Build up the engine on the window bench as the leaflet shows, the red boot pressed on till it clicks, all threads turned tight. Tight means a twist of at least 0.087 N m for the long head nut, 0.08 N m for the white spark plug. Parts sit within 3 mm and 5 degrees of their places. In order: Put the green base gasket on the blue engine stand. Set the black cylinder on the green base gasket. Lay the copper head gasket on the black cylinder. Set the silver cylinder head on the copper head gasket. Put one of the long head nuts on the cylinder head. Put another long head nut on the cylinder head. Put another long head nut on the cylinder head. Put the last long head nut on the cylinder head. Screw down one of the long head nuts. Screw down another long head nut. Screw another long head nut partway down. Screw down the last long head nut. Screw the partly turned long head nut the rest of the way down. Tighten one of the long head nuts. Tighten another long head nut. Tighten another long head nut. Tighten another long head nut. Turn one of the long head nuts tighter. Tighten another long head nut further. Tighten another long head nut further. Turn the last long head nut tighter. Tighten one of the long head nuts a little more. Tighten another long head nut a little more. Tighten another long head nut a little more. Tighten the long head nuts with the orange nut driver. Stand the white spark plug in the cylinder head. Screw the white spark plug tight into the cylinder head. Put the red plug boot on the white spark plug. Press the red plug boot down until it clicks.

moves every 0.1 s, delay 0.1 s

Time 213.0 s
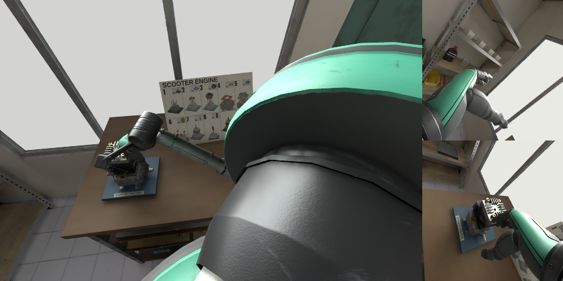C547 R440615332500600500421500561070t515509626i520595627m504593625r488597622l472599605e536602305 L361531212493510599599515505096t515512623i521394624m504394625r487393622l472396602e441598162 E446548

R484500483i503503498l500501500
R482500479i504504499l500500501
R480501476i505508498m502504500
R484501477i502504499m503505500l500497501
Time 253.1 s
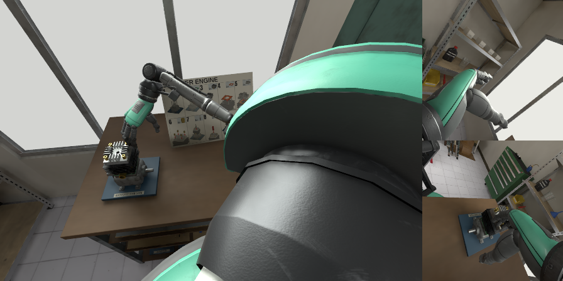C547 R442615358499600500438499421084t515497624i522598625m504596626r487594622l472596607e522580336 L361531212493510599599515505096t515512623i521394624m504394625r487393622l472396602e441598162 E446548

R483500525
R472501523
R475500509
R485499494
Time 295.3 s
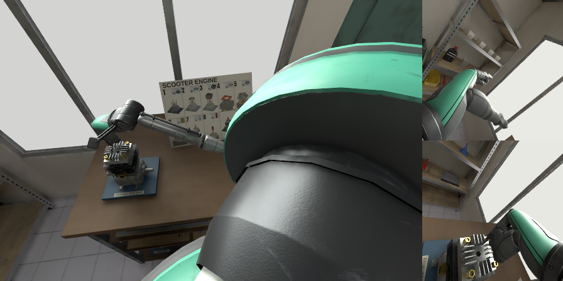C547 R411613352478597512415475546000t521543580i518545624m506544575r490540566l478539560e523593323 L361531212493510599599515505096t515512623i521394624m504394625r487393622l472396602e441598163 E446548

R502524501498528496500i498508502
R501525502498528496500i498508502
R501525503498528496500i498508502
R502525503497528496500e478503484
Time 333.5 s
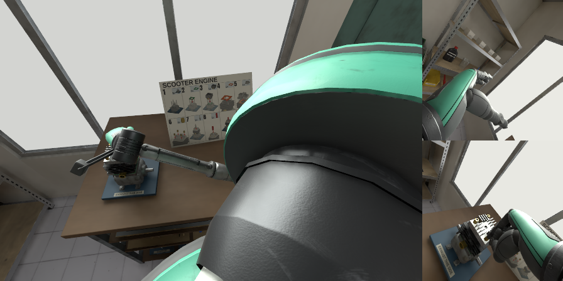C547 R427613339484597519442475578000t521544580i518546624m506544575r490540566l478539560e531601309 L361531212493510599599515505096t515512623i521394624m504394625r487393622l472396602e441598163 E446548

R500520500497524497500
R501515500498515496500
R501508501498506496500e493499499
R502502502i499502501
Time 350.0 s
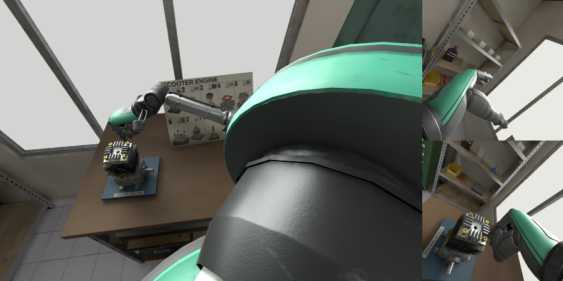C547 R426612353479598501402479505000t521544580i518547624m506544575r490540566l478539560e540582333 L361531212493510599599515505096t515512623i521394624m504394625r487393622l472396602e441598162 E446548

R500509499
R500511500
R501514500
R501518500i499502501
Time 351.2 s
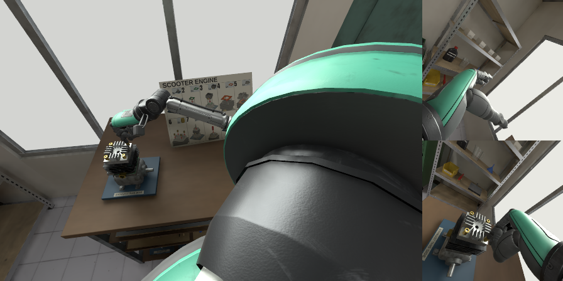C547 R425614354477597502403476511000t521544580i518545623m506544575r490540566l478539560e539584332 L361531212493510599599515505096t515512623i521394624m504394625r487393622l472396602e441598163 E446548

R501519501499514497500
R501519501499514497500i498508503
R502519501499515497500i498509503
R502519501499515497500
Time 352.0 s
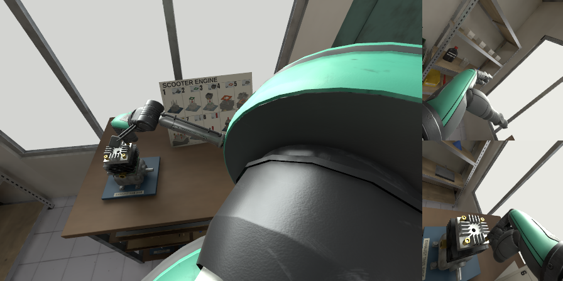C547 R425614354479597512417476550000t521544580i517547624m506544575r490540566l478539560e537593323 L361531212493510599599515505096t515512623i521394624m504394625r487393622l472396602e441598163 E446548

R501519502499515497500i498509502
hold
R502519503498504497500
Ri499501501
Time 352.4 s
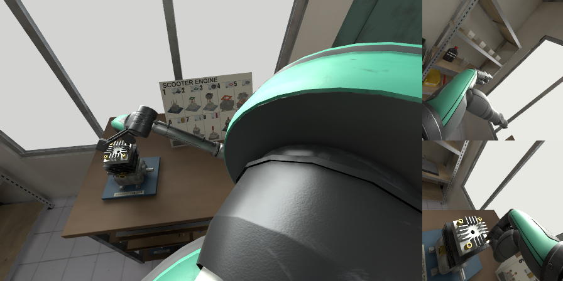C547 R425614354481597515425476562000t521544580i517548623m506544575r490540566l478539560e533597318 L361531212493510599599515505096t515512623i521394624m504394625r487393622l472396602e441598163 E446548

Ri500500501
R501518503i500498500
R502512500i500498500
R503505498i500498499
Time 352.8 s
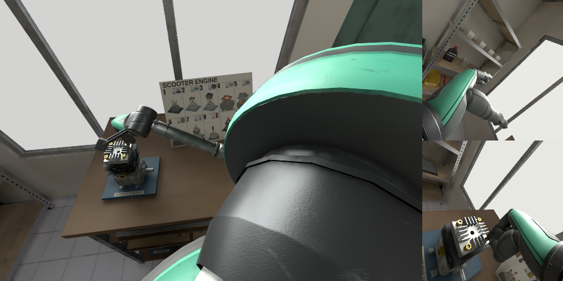C547 R425614354481597515426476563000t521544580i518546623m506544575r490540566l478539560e533597318 L361531212493510599599515505096t515512623i521394624m504394625r487393622l472396602e441598163 E446548

R503500499i500499500
R502494500i501496499
R502490500500500499500i501492497
R501488499i502491496
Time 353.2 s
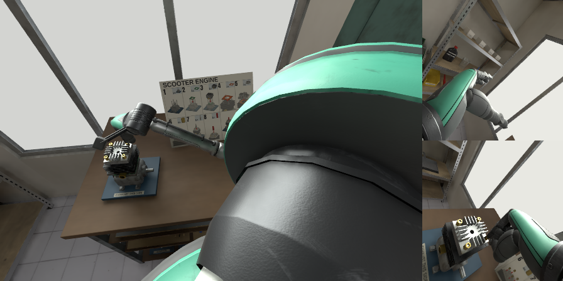C547 R427612352484598514426479563000t521544580i518547624m506544575r490540566l478539560e533596317 L361531212493510599599514505096t515512623i521394624m504394625r487393622l472396602e442598162 E446548

Ri500499500
R500497500i499505503
Ri499507503
R500500501
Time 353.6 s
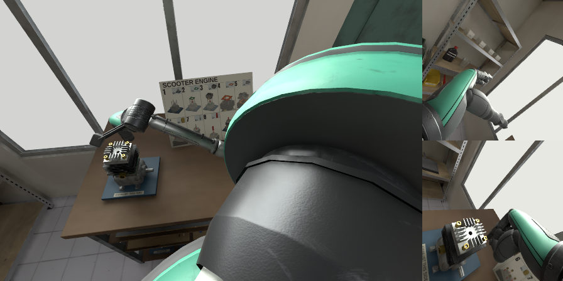C547 R427610352484598514425479563000t521544580i518546624m506544575r490540566l478539560e532596318 L361531212493510599599515505096t515512623i521394624m504394625r487393622l472396602e441598162 E446548

hold
hold
R493495500500495500500
R486492499500490500500
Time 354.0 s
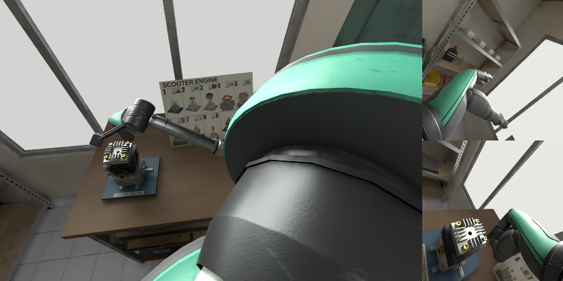C547 R426610352484598514425479563000t521544580i518546624m506544575r490540566l478539560e532596318 L361531212493510599599515505096t515512623i521394624m504394625r487393622l472396602e441598162 E446548

R483492499500488500500
R483495499500488501500
R484499500500489501500
R484502500500489501500
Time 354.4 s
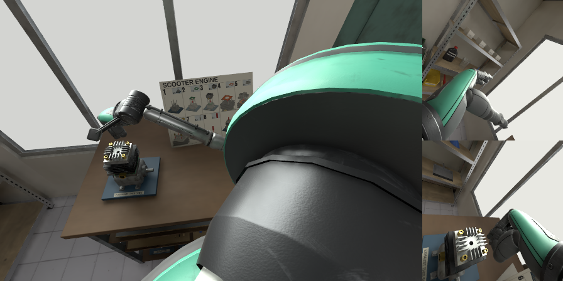C547 R419607352481598511415479549000t521544580i518546624m506544575r490540566l478539560e529593322 L361531212493510599599515505096t515512623i521394624m504394625r487393622l472396602e441598162 E446548

R484505499500488501500
R485508499500489500500
R490510500500494500500
R496510500
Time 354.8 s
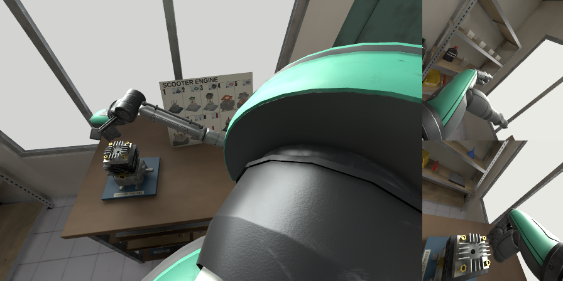C547 R412610352480598507409479535000t521544580i518546624m506544575r490540566l478539560e525591325 L361531212493510599599515505096t515512623i521394624m504394625r487393622l472396602e441598162 E446548

R500510499
R501509499
R501509500
R501512500
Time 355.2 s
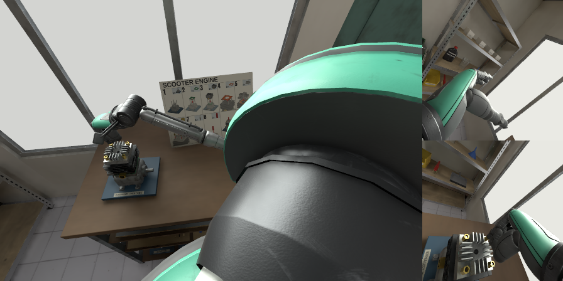C547 R412613351479597507409478534000t521544580i518546624m506544575r490540566l478539560e524592324 L361531212493510599599515505096t515512623i521394624m504394625r487393622l472396602e441598162 E446548

R501517500500499499500i499502501
R501521500500501498500
R501522500499507497500
R501522500498514497500i499503501
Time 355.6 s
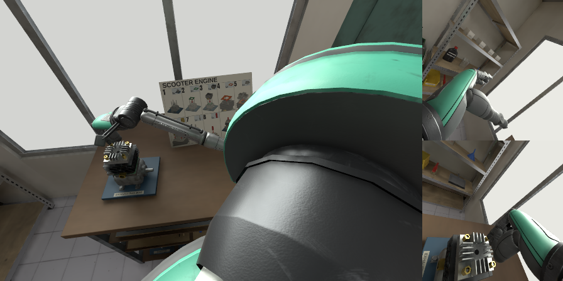C547 R411614352477597509410475535000t521544580i517547624m506544575r490540566l478539560e524592324 L361531212493510599599515505096t515512623i521394624m504394625r487393622l472396602e440598163 E446548

R501523500498522497500i499502501
R501523500498527497500
R502523500497529496500i499503501
R502524500497529496500
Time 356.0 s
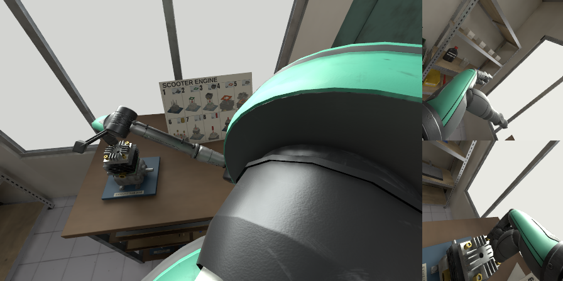C547 R411613352480597516426475563000t521544580i517547624m506544575r490540566l478539560e520597317 L361531212493510599599515505096t515512623i521394624m504394625r487393622l472396602e441598163 E446548

R501524501497527496500
R501524501497523497500e483501488
R501524502498518497500e490497500
R501524502498514496500e494496505
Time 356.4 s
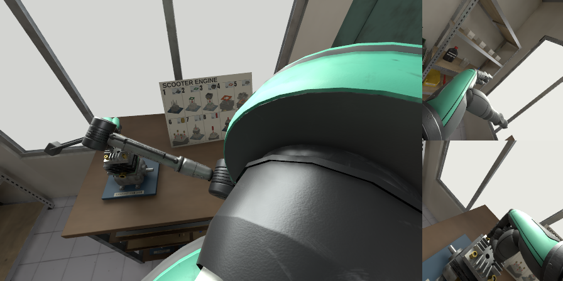C547 R411613352486597521453475585000t521544580i517548625m506544575r490540566l478539560e510599309 L361531212493510599599515505096t515512623i521394624m504394625r487393622l472396602e441598164 E446548

R501523502497510496500e495497504
R502523502497507497500e498498503
R502523502497504497500
R502523502498502496500
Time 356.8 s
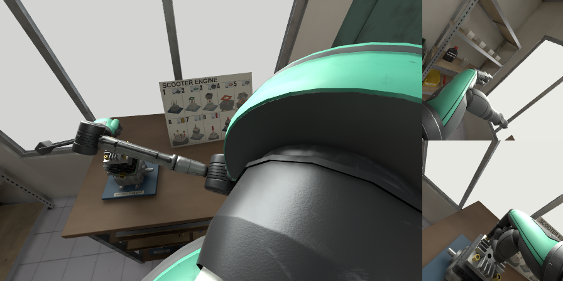C547 R411613352488597522464475590000t521544580i517548624m506544575r490540566l478539560e507597311 L361531212493510599599515505096t515512623i521394624m504394625r487393622l472396602e441598164 E446548

hold
hold
R501515502497501497500i499503501
R500505503
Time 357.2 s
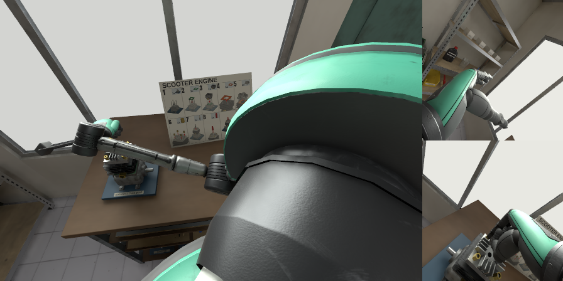C547 R411614351490597522465475590000t521544580i517547624m506544575r490540566l478539560e507597311 L361531212493510599599515505096t515512623i521394624m504394625r487393622l472396602e440598164 E446548

R500499504
R500493503
R501489502
R501489500
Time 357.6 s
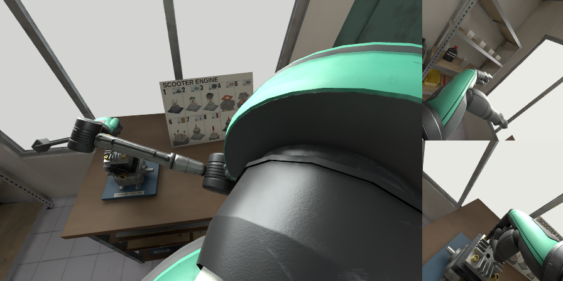C547 R412612351492598520465478591000t521544580i517549625m506544575r490540566l478539560e507596310 L361531212493510599599514505096t515512623i521394624m504394625r487393622l472396602e442598162 E446548

R501493499i500499500
R500497500i500498499
hold
Ri500499500
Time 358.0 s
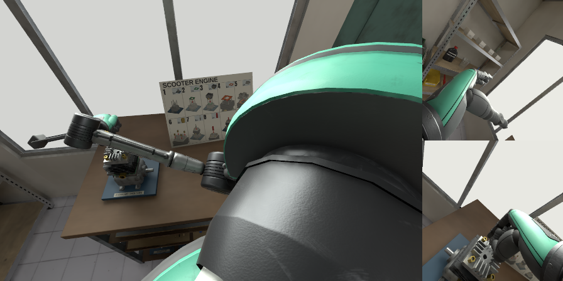C547 R412610351492598520465478591000t521544580i517548625m506544575r490540566l478539560e506596311 L361531212493510599599515505096t515512623i521394624m504394625r487393622l472396602e441598162 E446548

R500499499500498500500i500499500
R501496494500487500500
R503492488501476500500i500499500
R504492485501471500500e529500515
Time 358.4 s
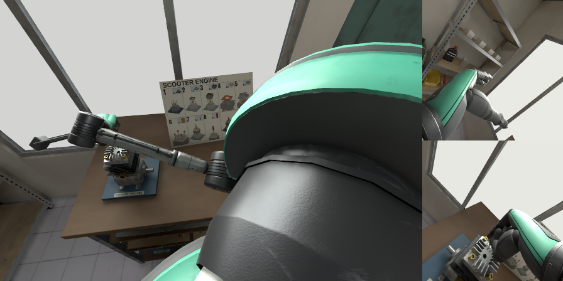C547 R413609349490598519453478586000t521544580i517547624m506544575r490540566l478539560e508596312 L361531212493510599599514505096t515512623i521394624m504394625r487393622l472396602e442598162 E446548

R503495485500471500500e528497516
R502499486500470500500i500501500
R502503486500470500500
R501507485500470501500
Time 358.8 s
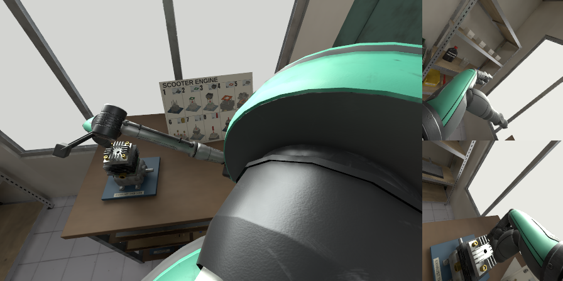C547 R413607342483598513421478557000t521544580i517546624m506544575r490540566l478539560e520595318 L361531212493510599599515505096t515512623i521394624m504394625r487393622l472396602e441598162 E446548

R501509486500472501500
R501509492500482500500i500502501
R501510498
R500510500
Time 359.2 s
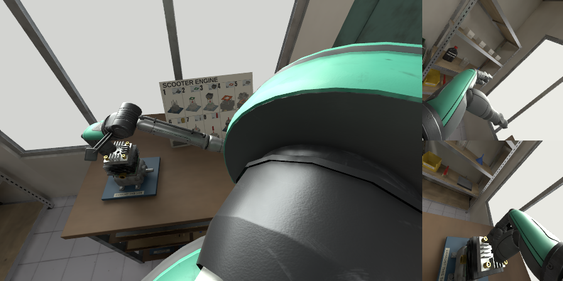C547 R414611337479598507407478529000t521544580i518546624m506544575r490540566l478539560e528592323 L361531212493510599599515505096t515512623i521394624m504394625r487393622l472396602e441598162 E446548

R500509500
R500510500
R501512500
R501517500i499501500
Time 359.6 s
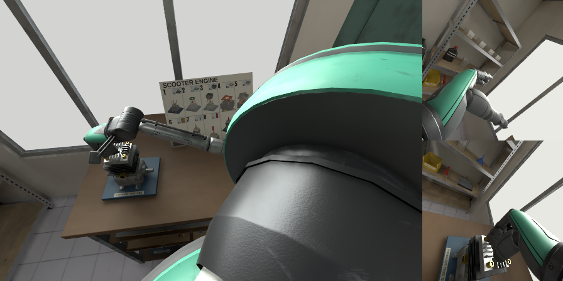C547 R413614337478597507407477529000t521544580i518547624m506544575r490540566l478539560e528593323 L361531212493510599599515505096t515512623i521394624m504394625r487393622l472396602e441598163 E446548

R501521500
R501521501
Ri500501500
hold
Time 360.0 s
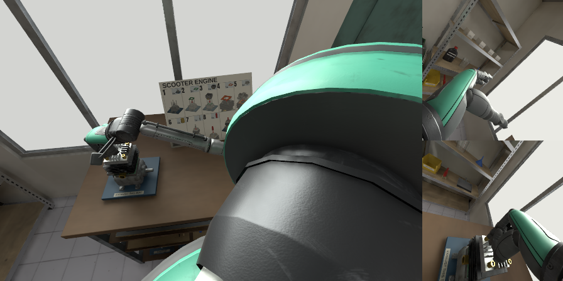C547 R413614338476597508407475529000t521544580i517547624m506544575r490540566l478539560e528593323 L361531212493510599599515505096t515512623i521394624m504394625r487393622l472396602e441598163 E446548

hold
R501521501498506497500i500501500
R502521500498513497500
R502521500498515496500
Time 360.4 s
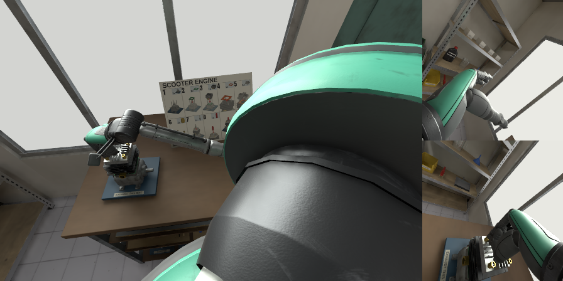C547 R413614338476597509409475534000t521544580i518546624m506544575r490540566l478539560e528594322 L361531212493510599599515505096t515512623i521394624m504394625r487393622l472396602e441598163 E446548

R501521500498515496500
R501521500498516496500i499502501
R502521500498516497500i499502501
R502521500498515497500
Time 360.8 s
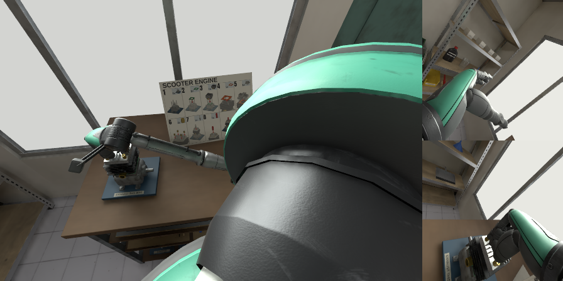C547 R413614337479597513419475554000t521544580i517546624m506544575r490540566l478539560e524598316 L361531212493510599599515505096t515512623i521394624m504394625r487393622l472396602e441598163 E446548

R501521501498515496500i499504501
R501520502498516496500
R501521501498516497500
R501521501498516497500i499502500
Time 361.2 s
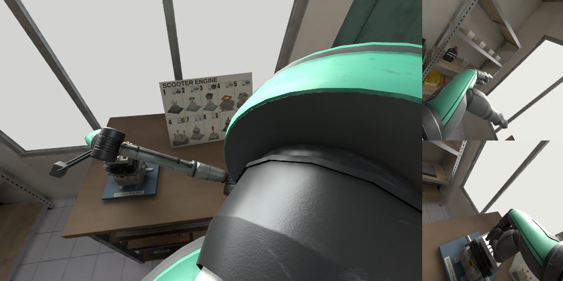C547 R413614337482597517433475570000t521544580i517547624m506544575r490540566l478539560e519601309 L361531212493510599599515505096t515512623i521394624m504394625r487393622l472396602e441598163 E446548

R501521501498516496500i499503501e488503490
R501521501498515496500e489500497
R501521501498515497500i499504502e490497502
R501521501498516497500i499502501e490495504
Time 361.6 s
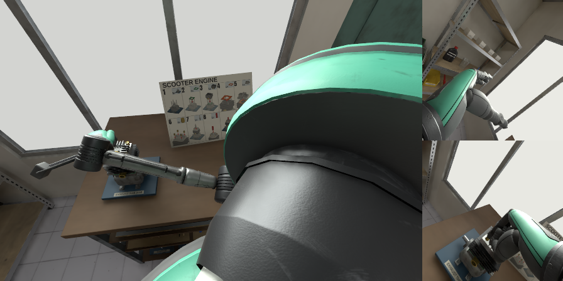C547 R413614337486597520450475583000t521544580i517547624m506544575r490540566l478539560e513601306 L361531212493510599599515505096t515512623i521394624m504394625r487393622l472396602e441598163 E446548

R501521501498515497500i499501501e489495504
R501522501498509496500e494498501
Re500501499
R502522501498501497500i499504501
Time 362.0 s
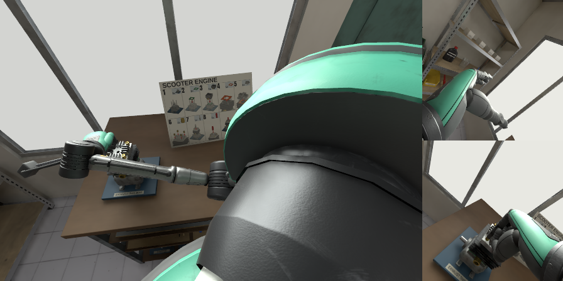C547 R413614337490597522465475590000t521544580i517546624m506544575r490540566l478539560e508599308 L361531212493510599599515505096t515512623i521394624m504394625r487393622l472396602e441598163 E446548

hold
Ri499505501
R501520501
R501514503
R501507504
